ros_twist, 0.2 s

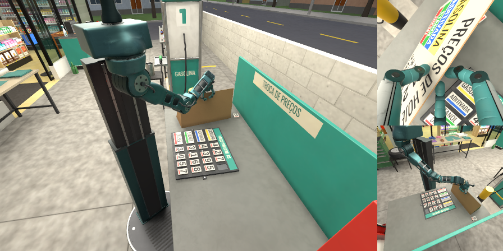R -131 600 215, -13 31 -94, 93 -30 -22, 27, tips 0 -29 153, 15 9 149, -16 9 150. Base. Camera 674 -217 819, -63 50 -60, 63 77 -2

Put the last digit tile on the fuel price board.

twist: {linear: {x: -0.010, y: 0.000, z: -0.001}, angular: {x: -0.01, y: -0.01, z: 0.08}}
gripper: {position: 0.012}
thumb: {thumb_x: 0.000, thumb_y: 0.000, thumb_z: 0.000}
index: {index_x: 0.000, index_y: 0.000, index_z: 0.000}
middle: {middle_x: 0.000, middle_y: 0.000, middle_z: 0.000}
cmd_vel: {linear: {x: 0.000, y: 0.000}, angular: {z: 0.00}}
